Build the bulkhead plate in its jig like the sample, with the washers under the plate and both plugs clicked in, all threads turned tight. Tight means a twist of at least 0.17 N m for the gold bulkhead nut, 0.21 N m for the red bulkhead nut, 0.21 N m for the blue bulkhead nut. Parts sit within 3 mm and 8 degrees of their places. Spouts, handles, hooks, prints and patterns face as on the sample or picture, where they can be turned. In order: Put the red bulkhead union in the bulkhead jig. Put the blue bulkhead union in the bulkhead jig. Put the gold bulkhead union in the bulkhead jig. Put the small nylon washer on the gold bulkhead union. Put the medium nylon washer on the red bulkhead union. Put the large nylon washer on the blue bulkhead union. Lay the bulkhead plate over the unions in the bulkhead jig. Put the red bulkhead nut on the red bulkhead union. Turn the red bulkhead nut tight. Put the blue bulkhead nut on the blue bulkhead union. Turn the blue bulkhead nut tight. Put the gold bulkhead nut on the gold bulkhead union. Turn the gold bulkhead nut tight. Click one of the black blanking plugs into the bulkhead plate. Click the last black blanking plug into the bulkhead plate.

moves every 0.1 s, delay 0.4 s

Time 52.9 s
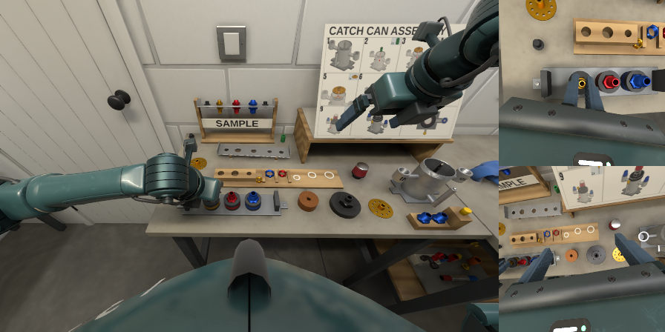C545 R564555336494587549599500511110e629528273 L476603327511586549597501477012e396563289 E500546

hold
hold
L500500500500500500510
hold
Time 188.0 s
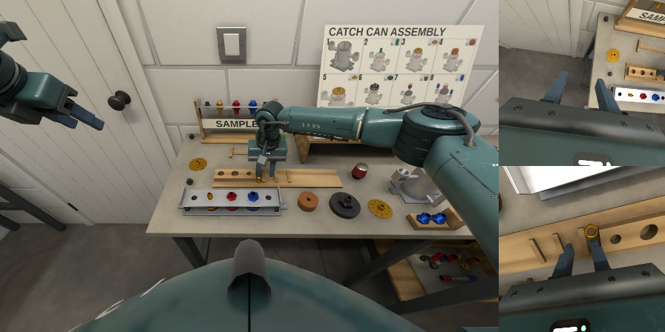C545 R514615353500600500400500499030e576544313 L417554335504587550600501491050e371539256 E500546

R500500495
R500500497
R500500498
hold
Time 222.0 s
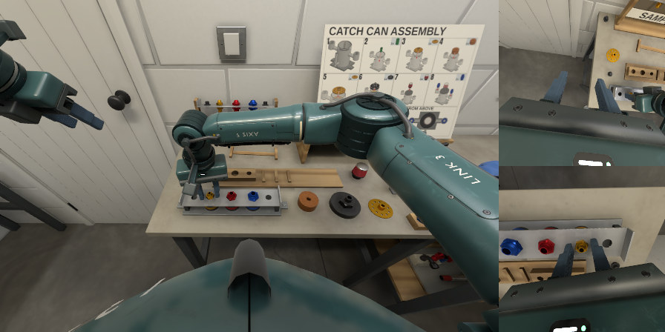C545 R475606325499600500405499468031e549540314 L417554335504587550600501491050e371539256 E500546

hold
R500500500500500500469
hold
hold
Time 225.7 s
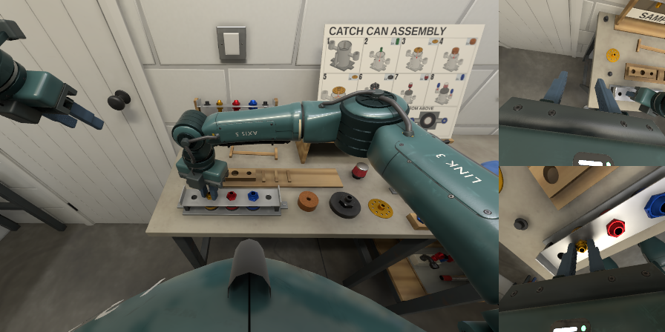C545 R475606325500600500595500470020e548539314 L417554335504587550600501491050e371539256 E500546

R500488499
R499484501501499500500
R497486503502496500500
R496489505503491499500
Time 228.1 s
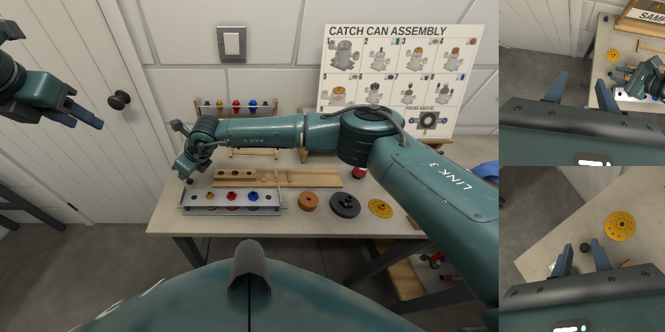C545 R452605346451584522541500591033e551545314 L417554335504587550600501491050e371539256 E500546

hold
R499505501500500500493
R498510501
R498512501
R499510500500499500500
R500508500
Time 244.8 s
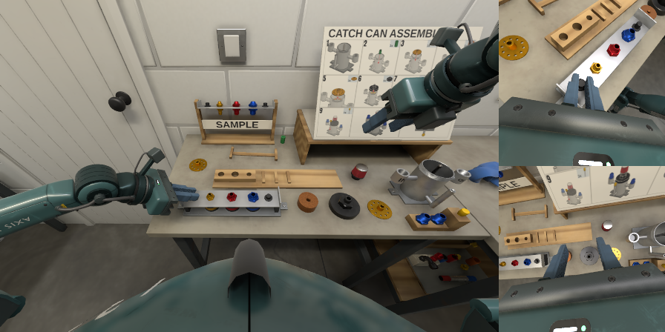C545 R572556336494586550599500511050e633529265 L466604326561568541555500417012e375559257 E500546

L499521500
L499522500
L499523500496500503500
hold
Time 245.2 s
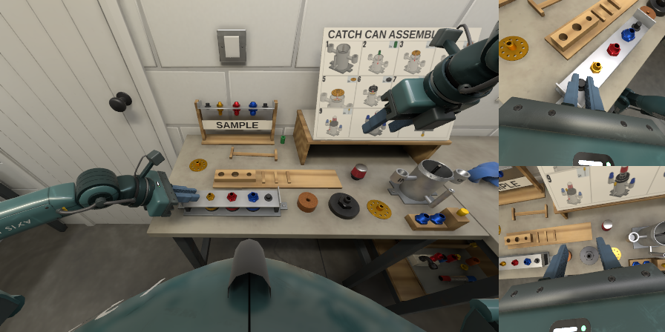C545 R572556337494586550599500511050e633529265 L466605327562567542555501417013e374559257 E500546

hold
L500525499
L500527499
hold
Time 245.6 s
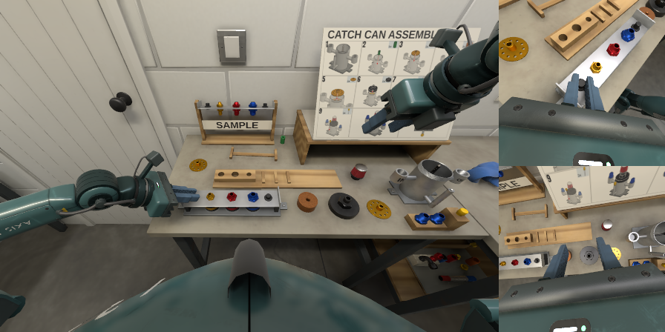C545 R572556337494586550599500511050e633529266 L466605327562566542555502416013e374559257 E500546

R500502503 L500502502499500500500
hold
hold
hold
hold
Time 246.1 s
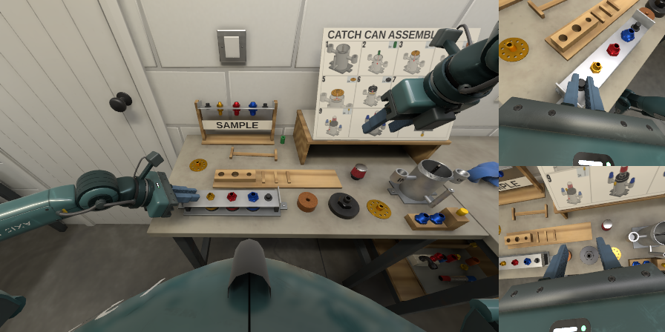C545 R572556337494586550599500511050e633529266 L466605327563565543555502416013e374559257 E500546

L500502502499499502500
L499502502498499504500
L499501502
hold
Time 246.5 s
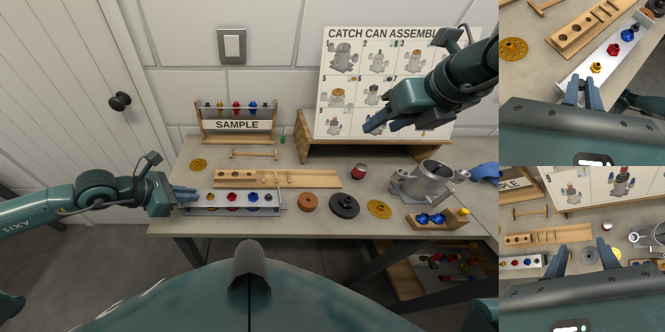C545 R572556336494586550599500511050e633529265 L466605327563566542555501416013e374559256 E500546

hold
L499499502
hold
L499498502500500501500
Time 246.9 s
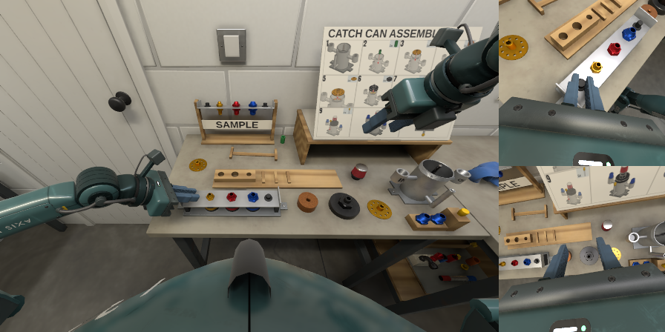C545 R572556336494586550599500511050e633529265 L466605326561568541555501417013e374559257 E500546

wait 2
R500500500500500500540 L499500502
R500500500500500500540 L499502502501500500510
R500500501500500500540 L499502502500500501509
R500501501500500500540
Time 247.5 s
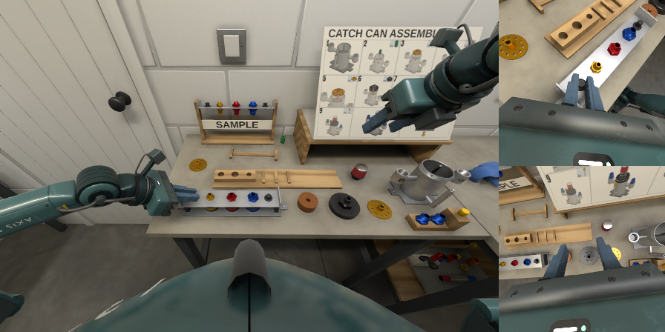C545 R572557336494586550599500511050e633529265 L466605326560569540555500417013e375559257 E500546

R500501500500500500537
L500501499500500500500
L500495499
L499486499
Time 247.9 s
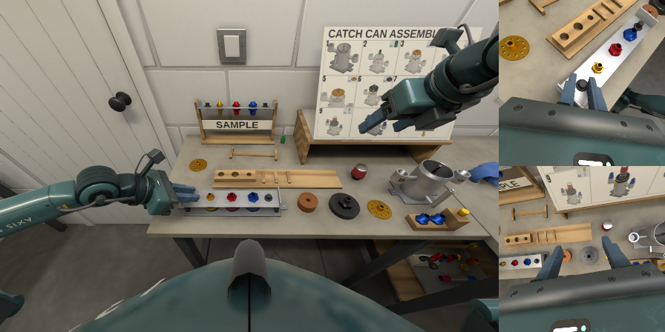C545 R572556336494586550599500511072e633529265 L466605327560569541555501417022e375559257 E500546

L496472500500499501500
L491462499500498501540
L482458497499496501540
L474459496499494502540
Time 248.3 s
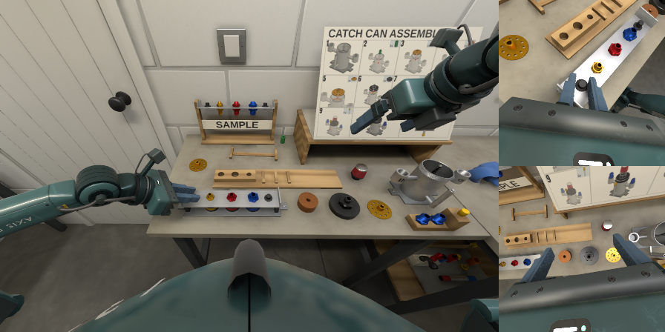C545 R572557336494586550599500511108e633529265 L466604327560569540555501417022e375559257 E500546

L466463495498493502540
L462468494498492502540
L458472494498492502540
L456476493498492502540
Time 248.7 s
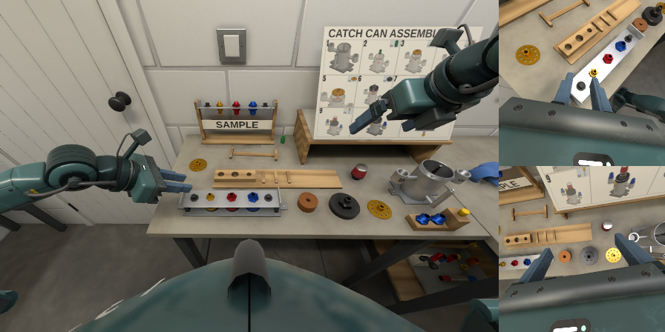C545 R572557336494586550599500511109e633529265 L462590326558570542558501418035e372552254 E500546

L456482493498492502539
L458487494498492503500
L470495496497492502500
L483501498498494501500
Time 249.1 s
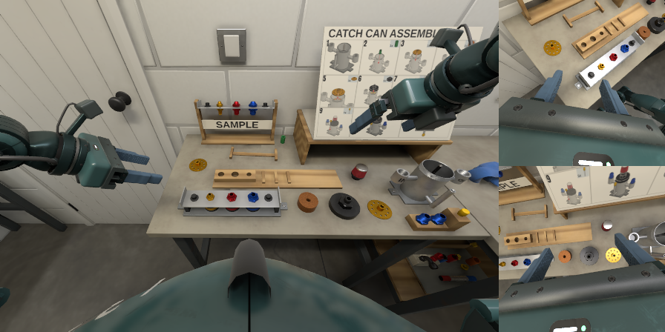C545 R572557336494586550599500511109e633529265 L446575323551573546567501426071e369538241 E500546

L493503499499497501500
L498501500
hold
L500500500
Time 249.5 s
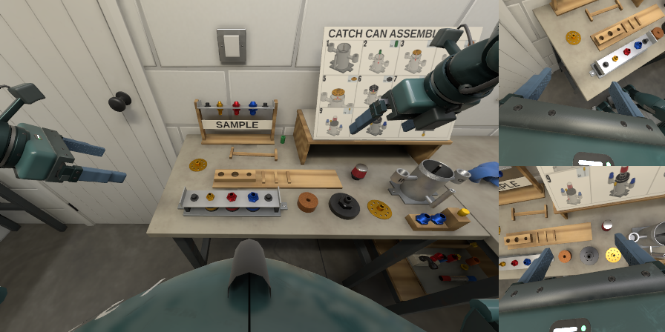C545 R572557336494586550599500511109e633529265 L429569321542576550575501434107e370527227 E500546

hold
hold
hold
hold
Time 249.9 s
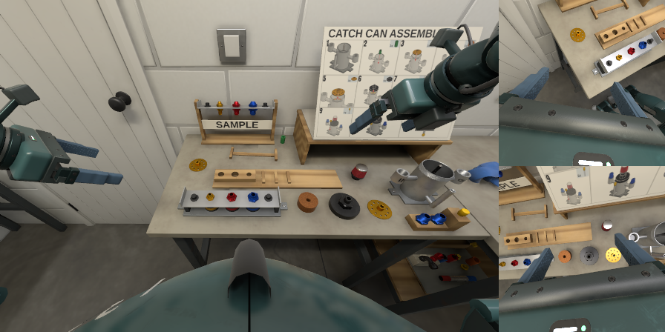C545 R572557336494586550599500511109e633529265 L427570320540577550577501436110e370526226 E500546

hold
hold
hold
hold
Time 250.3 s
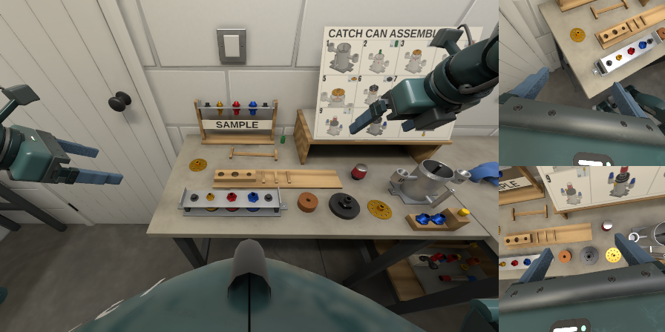C545 R572557336494586550599500511109e633529265 L427570320540577550577501436110e370526226 E500546

hold
hold
hold
hold
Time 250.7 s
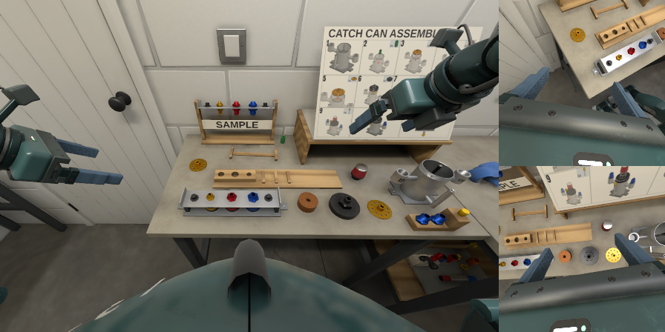C545 R572557336494586550599500511109e633529265 L427570320540577550577501436110e370526226 E500546

done
